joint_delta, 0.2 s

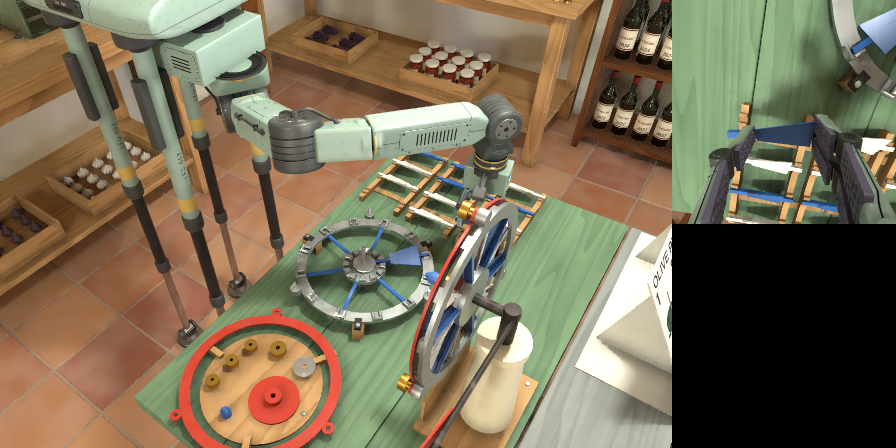R joints 36 108 -94 86 -72 87 130, 790 76 95, 1 0 -100, -99 -16 -1, 61. Torso joints 618. Base. Camera 1052 -776 907, -44 58 -69, 82 56 -5

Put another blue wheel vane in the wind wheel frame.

R555503543527501531254492
